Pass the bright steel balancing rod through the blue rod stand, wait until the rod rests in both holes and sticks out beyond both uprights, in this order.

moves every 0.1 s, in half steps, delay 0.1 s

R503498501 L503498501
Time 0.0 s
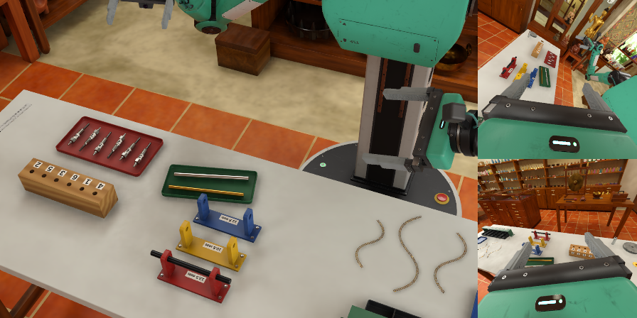C548 R425693526489521403401491509110e458756627 L539681425418531548537464586110e645724435

Le510488497
Le527472495
L504498503e537460494
L504498503e542452494
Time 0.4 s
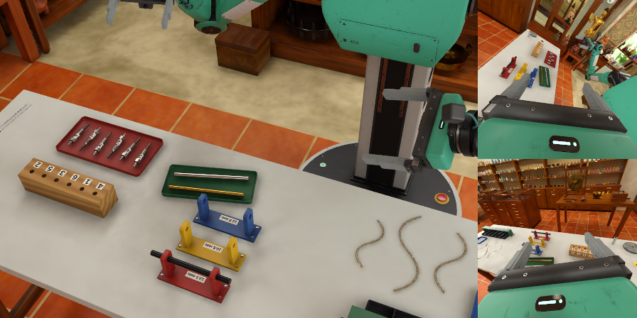C548 R425693525489522403401491509110e458756627 L539681425418531549537464586110e648721435

Le534460496
hold
hold
L501500502
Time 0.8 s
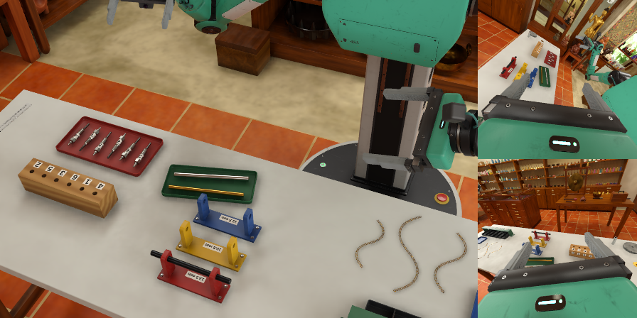C548 R426693526489522403401491509110e458756627 L539681425418531549537464586110e654714434

L494508510
L483520520497500499500
L468538534494498497500
L458552544493496495500
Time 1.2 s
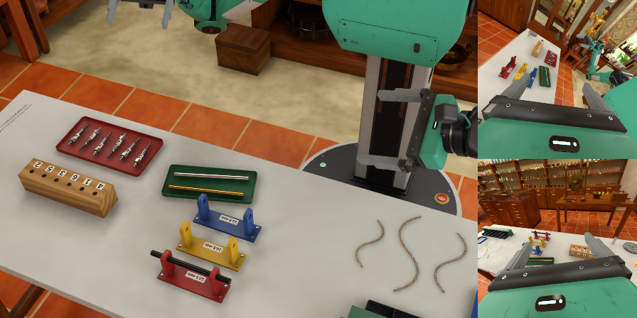C548 R426693525489522403401491509110e458756627 L536684428418532548537465586110e654715434

L450560551492496493500
L447564554489496492500
L443566556486496491500
L445568555486496489486
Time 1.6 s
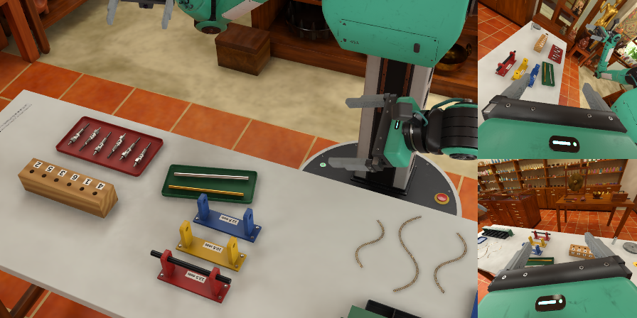C548 R425693526489522403401491509110e458756627 L525697439419539543532469589110e650718434

L445568555486494489500
L445568555484494490473
L447566554483494489500
L446566553483494489481
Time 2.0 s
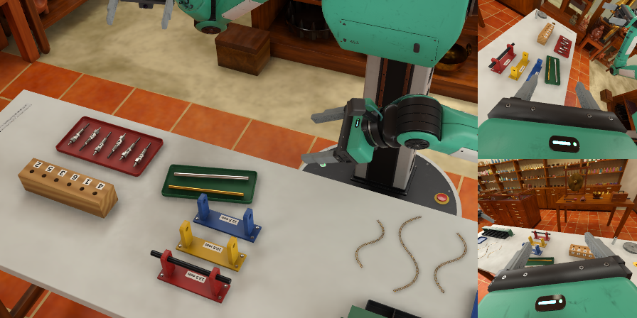C548 R425693526489522403401491509110e458756627 L511714452421551534526478594079e641720433

L446568553485494488500
L447568554485494488482e440498497
L449568553483494489500e436500499
L448568552484494490486
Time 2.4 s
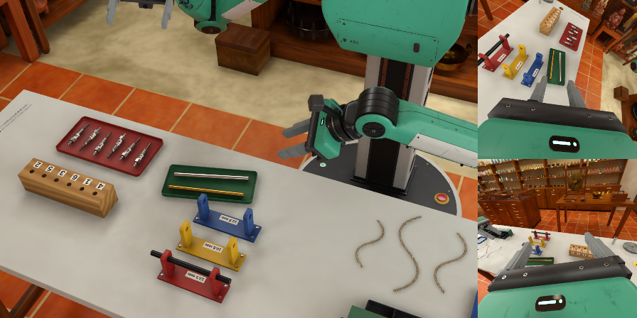C548 R425693526489522403401491509110e458756627 L500727462425561525521486597042e632720433

L450572551486494489500
L451572548486494491495
L452576547486494491500
L456576545489496492500
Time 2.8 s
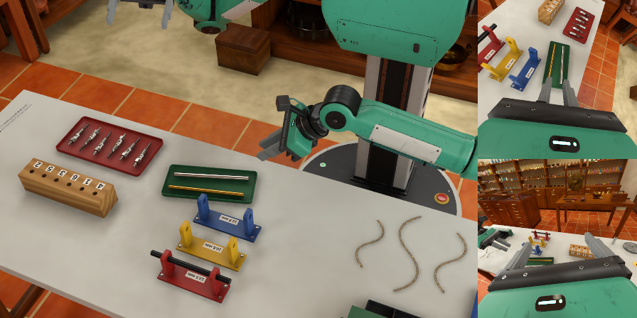C548 R425694526489522403401491509110e458756627 L489742472428568516516495598023e617723434

L462572540492496493500
L469564532494496497500
L481548524
L490532516
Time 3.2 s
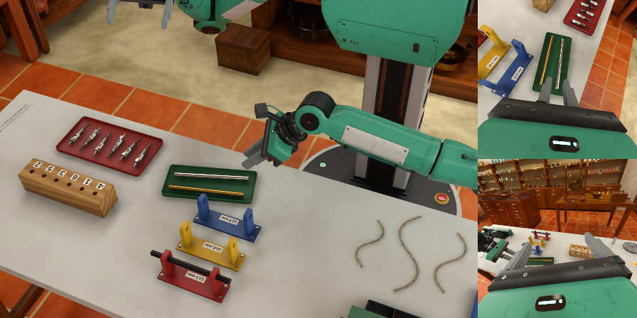C548 R425694526489522403401491509110e458756627 L480758480431572510514500599023e604731441

L497514506
hold
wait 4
L505496502
hold
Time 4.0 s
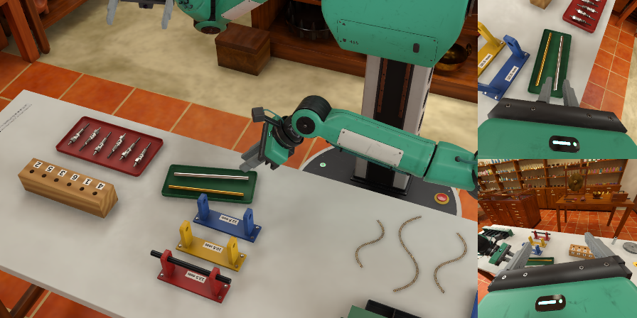C548 R425693526489522403401491509110e458756627 L480761481431572510514500599023e604732441

L503496501
hold
hold
L496508502497500486500
L492516502495500473500
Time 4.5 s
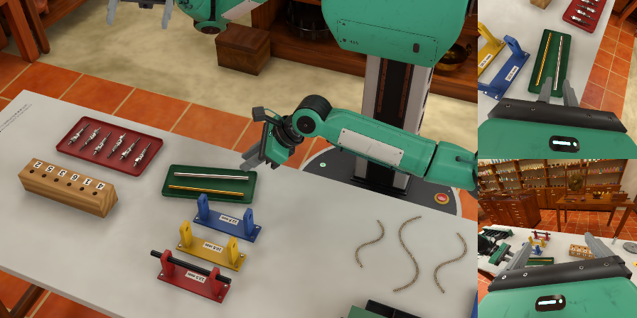C548 R425693526489522403401491509110e458756627 L480760481431572510514500599023e602731441

L490518503494500467500
L492518502496500466500e437456508
L495516503495498464500e437458512
L496516502495498464500
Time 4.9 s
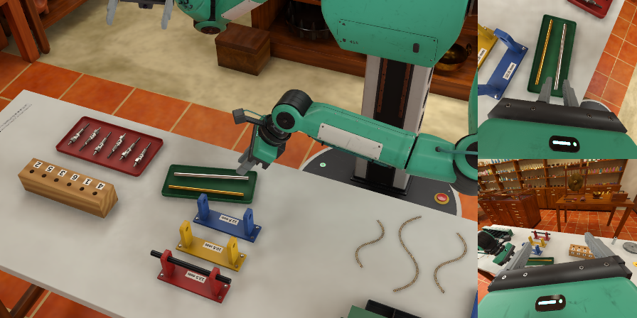C548 R425693526489522403401491509110e458756627 L477765481451587507514500599023e589723443

L498516501495500464500
L498516501496500466500
L500520500495500469500
L500524500494500471500
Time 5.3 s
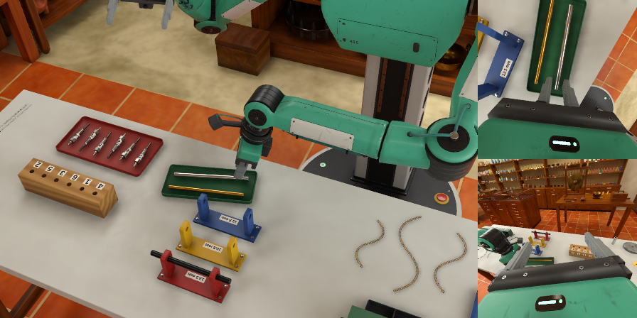C548 R425694526489522403401491509110e458756627 L476768481471596504513500599023e580718447

L501522502495500482500
L504518503499500494500
L504510500
L502502499
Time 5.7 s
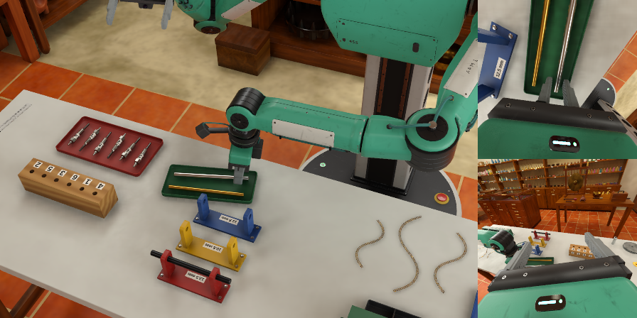C548 R425694526489522403401491509110e458756627 L476773482485599502513500599023e573717451

hold
hold
L503498501
L503502501
